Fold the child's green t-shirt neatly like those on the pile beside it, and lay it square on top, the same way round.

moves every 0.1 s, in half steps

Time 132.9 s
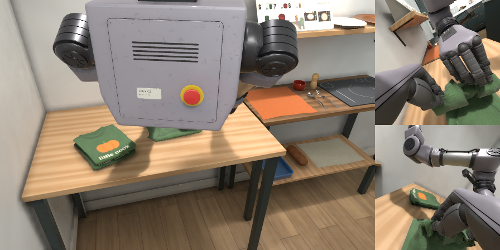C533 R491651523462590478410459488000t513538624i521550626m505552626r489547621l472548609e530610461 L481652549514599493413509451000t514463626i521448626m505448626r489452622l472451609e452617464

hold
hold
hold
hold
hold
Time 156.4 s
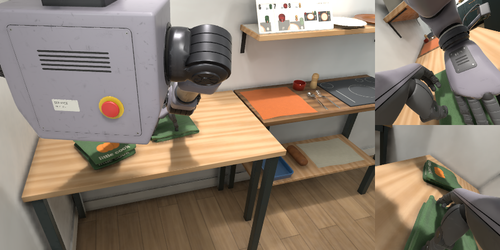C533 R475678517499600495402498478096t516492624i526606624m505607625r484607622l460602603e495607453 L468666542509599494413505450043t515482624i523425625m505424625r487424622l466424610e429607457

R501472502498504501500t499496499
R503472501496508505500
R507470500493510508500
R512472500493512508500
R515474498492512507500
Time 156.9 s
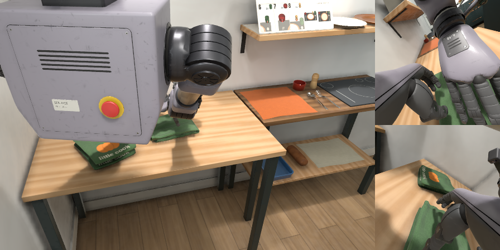C533 R476671518494599492401493485096t515488623i526606624m505607625r484607622l460602603e497609451 L468666542510599494413505450043t515482624i523425625m505424625r487424622l466424610e429607457

R514478496492512507500
R515480498495510507500
R515484498494510506500
R512488500496508505500
R507494500
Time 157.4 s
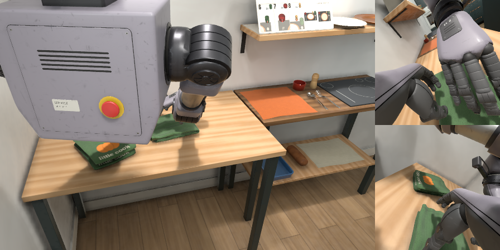C533 R479666517488599488401487494096t515488623i526606624m505607625r484607622l460602603e500611449 L469666542510599494413505450043t515482624i523425625m505424625r487424622l466424610e429607457

R504498500498502501500
hold
hold
hold
B504498494
B515493480
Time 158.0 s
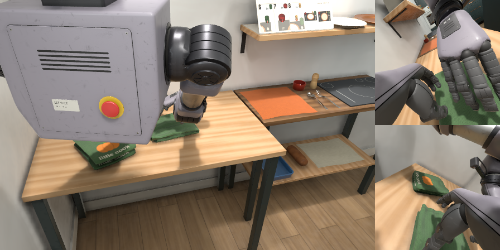C533 R480666517487598487401486496096t515488623i526606624m505607625r484607622l460602603e501611449 L469666542509599493413505451043t515482624i523425625m505424625r487424622l466424610e430607458

B529486461
B540481446
B546478438
B543479442
B534484454
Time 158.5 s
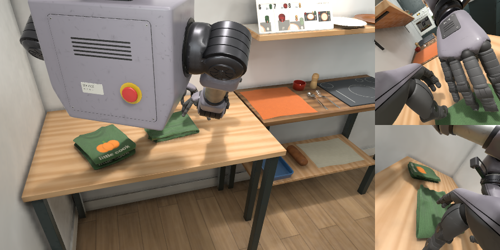C533 R516665528485598490402486514096t515488623i526606624m505607625r484607622l460602603e523611457 L509665555508599492406505467043t515482624i523425625m505424625r487424622l466424610e454606479

B520491472
hold
hold
hold
hold
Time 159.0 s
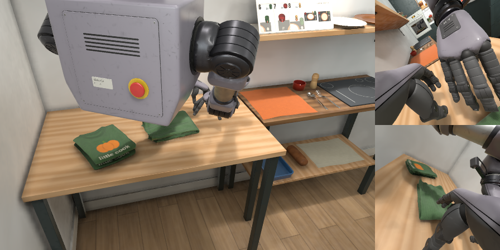C533 R524666529484598490403486518096t515488623i526606624m505607625r484607622l460602603e529611459 L519666556508599491404505472043t515482624i523425625m505424625r487424622l466424610e462607483

hold
hold
hold
R496500500t500507502i500497501m500496500r500497500l500498501 L494500501t500498500i500502500m500502500r500502500l500501500
R491500501501498502500t500510502i499494501m500493500r501493500l501495502 L489500502501500502500t500495499m500501500
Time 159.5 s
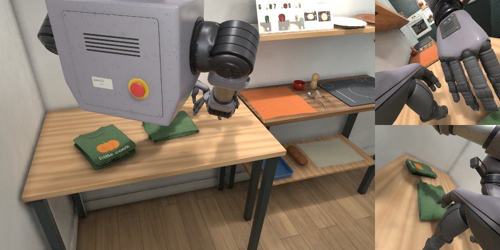C533 R524666529485598490403486518096t515489623i526605624m505606625r484606622l460601604e529611459 L519666556508599492404505472042t515482624i523425625m505424625r487425622l466425610e461607483

R486500499501496502500t500513501i499491501m500490500r501490500l502493503 L482500501499500503500t500499500i500500501r500501500
R485500497501496502500t500510500i499490500m500490500r501490499l501494503 L479500500499502503500t500497500i500501500r500501500l500501500
R480502498501494502500t500507500i499490500m500489500r501489500l501495503 L475502501500502504500t500492499i500504499m500503500
R477502497502494503500i499490500m500489500r501489500l501494503 L473502502500502504500t500499500i500502499m500500501
R477502497502494503500t500488498i499489500m500489500r501489500l502492502 L470502501499502505500t500502500i500499500m500501500
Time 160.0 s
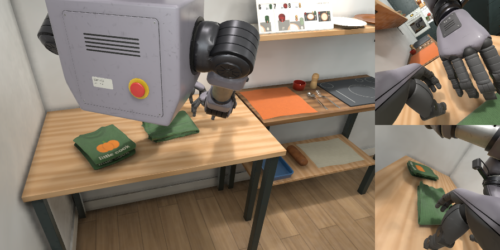C533 R520666529483598491402484514071t515504625i524590626m505590625r485590622l462592608e527611459 L513666557505600492404502473032t515475624i523429625m505427625r487426621l466426610e459609482

R476502498504494502500i499489500m500489500r501489500l502491501 L468502505499502505500t500505501i500498501
R476502498504492502500i499489500m500489500r501489500l502491500 L468502505499500505500
R476504498502492503500t500503500i500501500m500501500r500496500l501494499 L467502503499500505500
R478504499502492503500t500517502i500497500m500500499r500498500l501496499 L470504501500502507500
R481504499503492505500t500502500i500497500m500498500r500498500l500501500 L471504503500502507500
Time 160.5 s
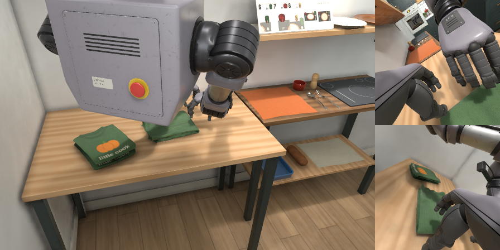C533 R513667528481598492402481507067t515498625i523580626m505581625r486578622l465579609e524611459 L505666557500600491404497474038t515480625i523427626m505427625r487427621l466426610e456610483

R486506499503490505500t500500499r500496500l500498500 L473506502500502507500
R490508499502492503500t500499499i500496500m500496501l501495500 L478506501500502507500
R493508500504494502500t500506499m500496500l501495500 L485508502500504507500
R497510499t500510500i500498500l501497500 L489506502500502507500
R500514500t500510500 L493508500500502507500
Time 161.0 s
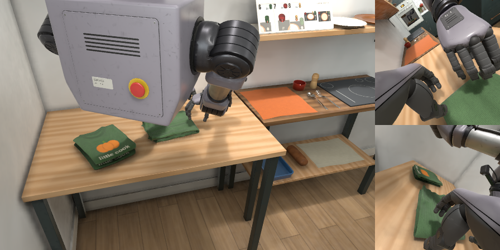C533 R511669528478597494402478501054t515505625i523574626m505574625r487574622l466575609e523610460 L499668558493599491403491476038t515480625i523427626m505427625r487427621l466426610e455610484

R502518499t500511500 L497510499
R502520499t500511500 L502516499500500504500
R501522502t500506500i500497500m500498500 L501520502500500504500
R500522500t501516497i499491498m500495499 L503524501499500503500
R500524500t500502500i500501500m500501500 L501526502499500503500
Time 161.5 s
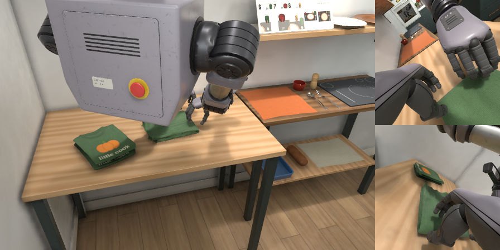C533 R511674528478597494402478501036t515519624i523570625m505572625r487574622l466574609e525609462 L499672558489599490404487477038t515480625i523427626m505427625r487427621l466426610e455609485

R500526500t500501500m500502500 L500528500499500503500
R500526500 L500530500500500504500
R501522502i500502500 L500526500499500503500
R500522500 L500524500499500503500
R500518500 L500524500
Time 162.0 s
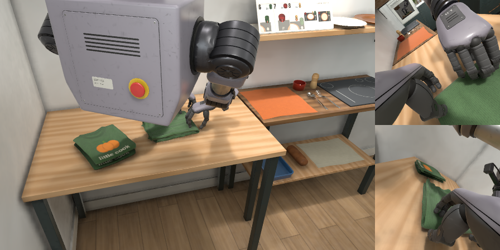C533 R511680528478597493402478501038t515521624i523573625m505573625r487574622l466574609e527605465 L499679558486598489404484477038t515480625i523427626m505427625r487427621l466426610e456606488

R500516500 L500520500499500503500
R500514500 L500516500
R501512502 L500514500
Rm500500501
R498508497
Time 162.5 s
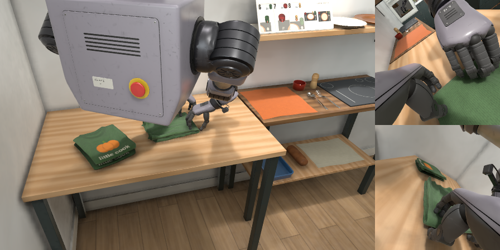C533 R511682529479597494402479501036t517522624i523574625m505574625r487574622l466574609e529601469 L499683558485598489404483477037t515480625i523428625m505428625r487427621l466426610e457604490

Rt497497501 Lm500499501
Li500499500
Rt496496501 Lm500498501
Rt496495501i500499500
Rt495495501 Li500499500
Rt495494501 Lt500499499
Rt494494500 Li500499500m500497501
Rt494493500m500499499
Rt493493500 Lt499499500i500499500
R495508496500500504500t497501501i500496500m500496500r500496500l501496500 L496504498499500503500t500497501i500503500m500502501r500503500l500502500
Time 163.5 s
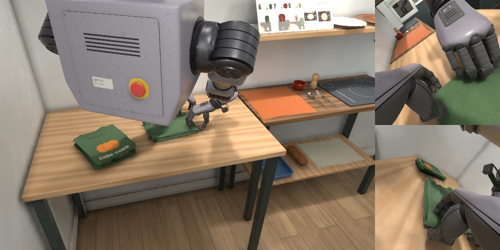C533 R511682529479598493402479501036t517522624i523573625m505573625r487574622l466574609e529601469 L499683558485598489404483477038t515480624i523427625m505427625r487427621l466426610e456604490

R494508494504500511500t498502500i500495500m500496500r500495500l501495500 L496504498501500506500t500496500i500505500m500504500r500505500l501504500
R493508492506500515500i500495500m500496500r500495500l501495500 L494504497501500509500t500496500
R490510490506502515500t498503500i500495500m500495500r501494500l501495500 L490504494502500511500t500495500i500505500m500505500r500505500l501504500
R485510490506502515500i499495500m500495500r500494500l501495500 L490504494502502511500i500504500m500504500r500505500l501505500
R485510490506502515500i499495500m500495500r501494500l501495500 L490504494500502512500t500496500i500504500m500504500r500505500l501505500
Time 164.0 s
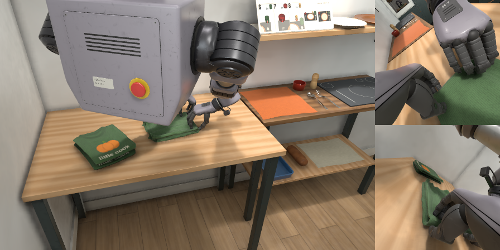C533 R511682529470595498405470501023t516528624i522565626m505566625r488565622l468566609e532599470 L498683558478597491406477477026t515475624i522434625m505434625r488434621l468432610e458604489

R486508487504500511500t498501501i499494500m500495500r501494500l501495500e501518486 L490504494501502513500t500495500i500504500m500504500r500505500l501505500
R484508488502500508500t499501501i499494500m500495500r501494500l501495500 L490504494501502513500t500495500i500504500m500504500r500505500l501506500
R484508488t499501501i499494500m500495500r501494500l501495500 L489504493502500511500t500495500i500504500m500504500r500505500l501506500
R486506492t500502501i499493500m500495500r501494500l501495500 L490502494501500506500t500495500i500504500m500505500r500505500l501506500
R486506492t500503500i499493499m500495500r501494499l501495500 L489502493t500494500i500505500m500505500r500505500l501506500
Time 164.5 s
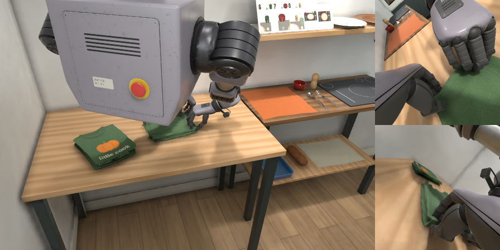C533 R509682529466594500406466500013t515531624i521558626m505559625r488556622l470558609e531602468 L497683557470595492408469477016t515470625i522439625m505439625r488442622l469441610e460603488

R486504492t500504500i499492499m500495500r501494499l501495500 L488502495t500494500i500505500m500505500r500505500l501506500
R489504493t500505500i499492499m500495500r501494500l501495500 Lt500493500i499506500m500505500r500505500l501506500
R492504493m500495500l501495500 Lt499492500i499506500m500506500r500505500l501507499
Rt501507500i499493498m500494500r500495500l501495500 Lt499491499i499507499m500506499r500505500l501506499
Rt501502499m500494499l501495500 L496502498t500496499i499509499m500507499r501506500
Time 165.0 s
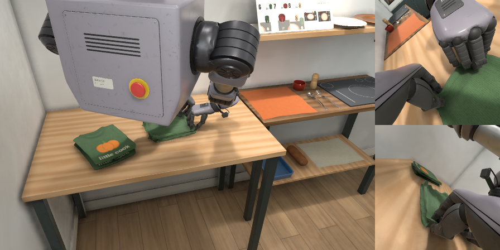C533 R508682529466594500406466500006t514532626i521552626m505553627r489549622l471551610e530604466 L496683557470595492408469477008t515466626i521443627m505444626r489448622l471451609e459605488

Ri500497499m500493499 L496502498i499507499m500508499
Rt501512497i500494498m500496498 Li500504498r500504499
Rt502524493i499488496m500494497 Lt500491498i499506498m500503498
Rt504535486i499483492m500492494 Lt501478494i499511496m500505497
Rt505536484i498481491m500490494 Lt503467487i499516493m500507495
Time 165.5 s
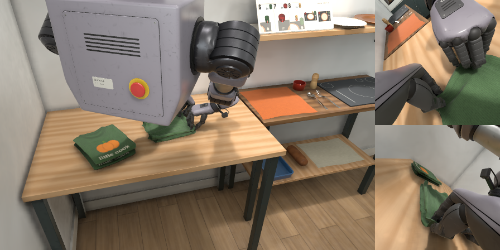C533 R507682529466594500406466500003t514534625i521551626m505552626r489548622l472548609e530604466 L495683557470595492408469477004t515467626i521448626m505448626r489453622l472451609e459605487

Lt504460482i498520491m500510494
hold
Lr500501500
hold
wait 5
R498498497 L499496498
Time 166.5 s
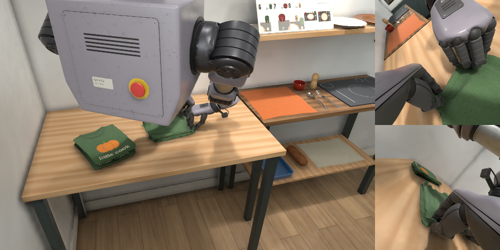C533 R507682529465594500406465500003t514534625i521551626m505552626r489548622l472548609e530604466 L495683557470595492408469477003t515465625i521446627m505447626r489452622l472451609e459605487

R498492497 L499490498
R500488496 L500484500
R501482497 L501480502
R500476500 L502476503
R501474502499500498500 L501474502
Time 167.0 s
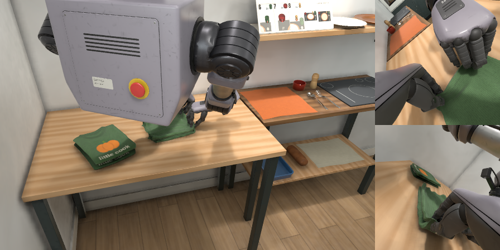C533 R507677528466594500406466500002t514535625i521551626m505552626r489548622l472548609e528609462 L496678557470595492408469477002t515464625i521446627m505447626r489452622l472451609e459606486

R502472503495498496500 L502472503499500498500
R503470505493496495500 L503470505499498494500
R505468509492496493500 L502468508498496492500
R505468509492496493500 L502468508496496493500
R506468510492494493500 L502468508497496495500
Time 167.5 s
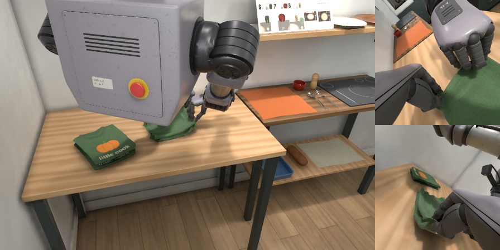C533 R508671530470595494405470500002t514534625i521551626m505552626r489548622l472548609e526607463 L496671558475596490407473476002t515464625i521446627m505447626r489452622l472451609e459606486

R507470512492494493500 L506468510499496494500
R507472512492496493500 L505472509499496494500
R507474508492496493500 L505474509497496495500
R508476509493496495500 L503476510497498495500
R507478512494496494500 L504478511497498495500
